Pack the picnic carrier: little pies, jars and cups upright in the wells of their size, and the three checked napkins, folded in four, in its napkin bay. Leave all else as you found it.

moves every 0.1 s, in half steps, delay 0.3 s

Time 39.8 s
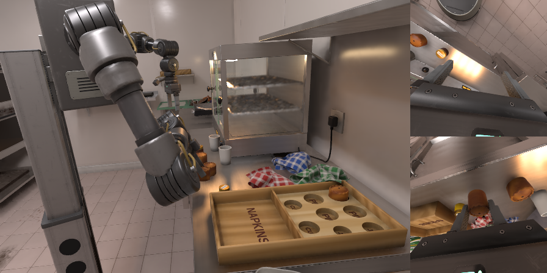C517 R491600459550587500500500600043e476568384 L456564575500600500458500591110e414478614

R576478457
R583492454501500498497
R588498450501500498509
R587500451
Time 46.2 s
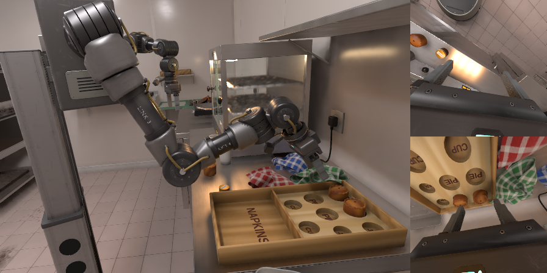C517 R574589421550586504492500600069e478570409 L456564575500600500458500591110e414478614

R420500572502494501503
R417502572502494501500
R418506571502494501500
R417506572500494500500
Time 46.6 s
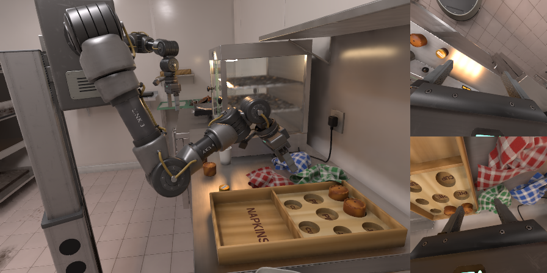C517 R557588436550587506486501599072e469574401 L456564575500600500458500591110e414478614

R418506571500494500500
R415506571502494501500
R415506571502494501503e543480492
R417504572
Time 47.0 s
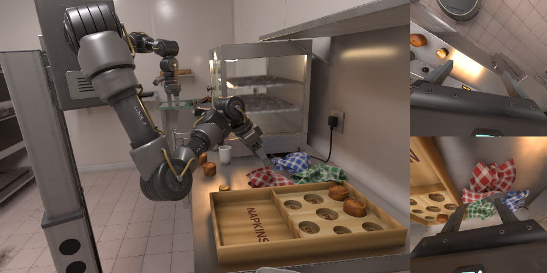C517 R543589449549587508483500599072e470572390 L456564575500600500458500591110e414478614

R418504571502496501500
R417504572502494501500
R415506571
R415506571499494502500
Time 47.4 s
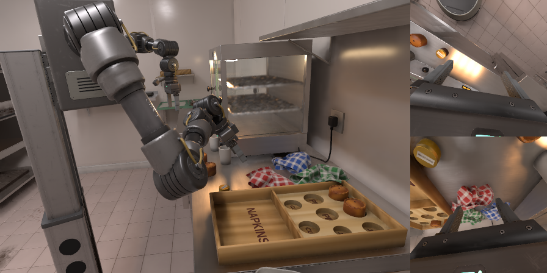C517 R523590465550586510480500598075e480567387 L456564575500600500458500591110e414478614

R421510570501494503500
R437528557502496501500
R456546538
R476562518500498500500
